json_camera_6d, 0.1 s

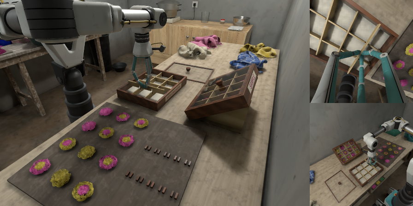R -45 -82 850, 3 83 55, -52 48 -70, 0, tips 0 -8 199, 3 4 199, -5 4 199. Base. Camera 472, -1 -83 -56
{"arm": {"position": [-0.045, -0.082, 0.850], "rotation": [0.852, 0.269, -0.449, -0.523, 0.484, -0.702], "gripper": 0.000, "thumb": [0.000, -0.008, 0.199], "index": [0.003, 0.004, 0.199], "middle": [-0.005, 0.004, 0.199]}, "base": [0.000, 0.000, 0.000]}

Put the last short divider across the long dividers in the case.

{"arm": {"position": [-0.044, -0.073, 0.856], "rotation": [0.852, 0.281, -0.441, -0.522, 0.484, -0.702], "gripper": 0.020, "thumb": [0.000, 0.011, 0.191], "index": [-0.017, -0.010, 0.188], "middle": [0.017, -0.010, 0.188]}, "base": [0.000, 0.000, 0.000]}
